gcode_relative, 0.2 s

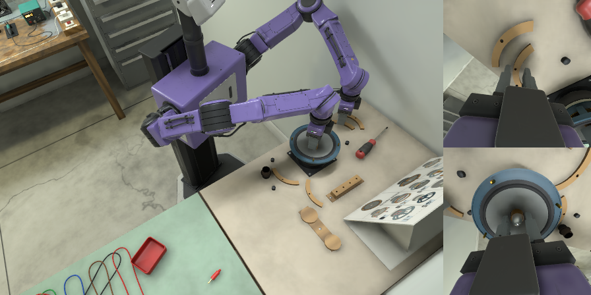R 484 98 94, 0 -1 -100, 21 -98 1, 35. L 490 307 29, 0 0 -100, 35 -94 0, 28. Base. Camera 743 -567 1000, -45 39 -80, 75 65 -10

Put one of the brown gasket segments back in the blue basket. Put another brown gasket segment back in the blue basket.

T1 G91 G1 X-3.9 Y-21.9 Z26.6 A0.1 B0.1 C-1.0 S34.5
